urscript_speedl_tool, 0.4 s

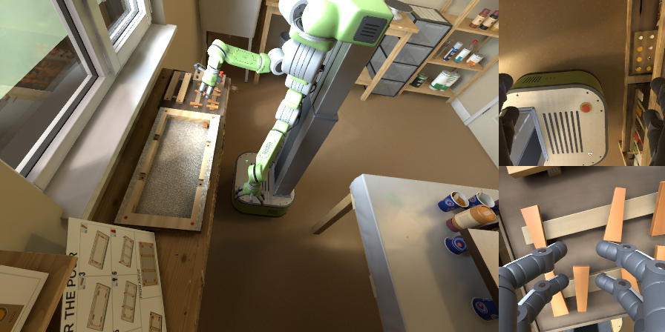R -118 789 990, -24 97 7, 26 0 96, 27, tips 18 -21 146, 18 22 147, -18 21 146, -18 -22 147. L 152 1064 524, 0 100 0, -99 0 16, 126, tips 18 74 147, 18 -74 147, -18 -74 147, -18 74 147. Base. Camera 1636, 12 82 56, 99 -14 0

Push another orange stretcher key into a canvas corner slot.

speedl(in_tool([0.002, 0.000, 0.006, 0.00, 0.00, 0.00]), a=5) # right
rq_move(201) # right
set_thumb([0.000, 0.000, 0.000]) # right
set_index([0.000, 0.000, 0.000]) # right
set_middle([0.000, 0.000, 0.000]) # right
set_ring([0.000, 0.000, 0.000]) # right
speedl(in_tool([0.000, 0.000, 0.000, 0.00, 0.00, 0.00]), a=5) # left
rq_move(0) # left
set_thumb([0.000, 0.000, 0.000]) # left
set_index([0.000, 0.000, 0.000]) # left
set_middle([0.000, 0.000, 0.000]) # left
set_ring([0.000, 0.000, 0.000]) # left
set_base([0.000, 0.000, 0.000])
